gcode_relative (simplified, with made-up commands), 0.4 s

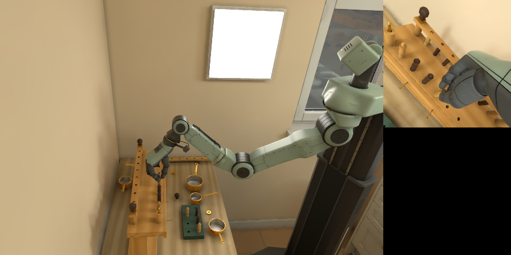R 709 -319 315, -12 1 -99, 99 -11 -12, 2, tips 20 44 149, 31 67 150, 8 64 147, -13 48 80. Base. Camera 1056 593 1147, -41 -76 -51, -89 45 5

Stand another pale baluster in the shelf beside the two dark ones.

G91 G1 X0.3 Y0.5 Z8.8 A0.0 B0.0 C0.0 S4.5
M100 (thumb) -1.0 1.0 -0.9
M100 (middle) 1.1 5.2 3.1
